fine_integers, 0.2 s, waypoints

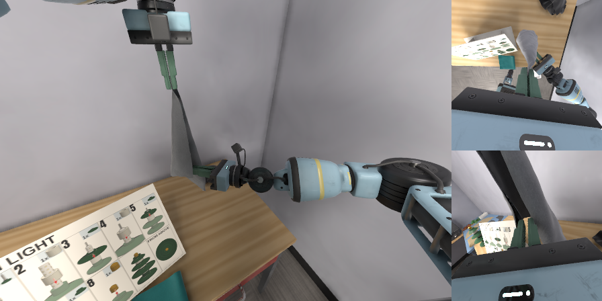R 490 52 1122, 38 92 -8, 89 -39 -22, 7. L 497 79 1383, 0 0 -100, 19 -98 0, 2. Base. Head -6 34. Camera 114 -9 1451, 82 -8 -57, -10 -100 0
49043,5210,112154,-16265,-8445,-12877,717,49734,7937,138293,-31269,-2997,61,189,0,0,0,-987,6010

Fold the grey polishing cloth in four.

49183,5493,112131,-16282,-8421,-12869,859,49733,7939,138300,-31268,-3023,59,0,8,-13,-1,-980,6011
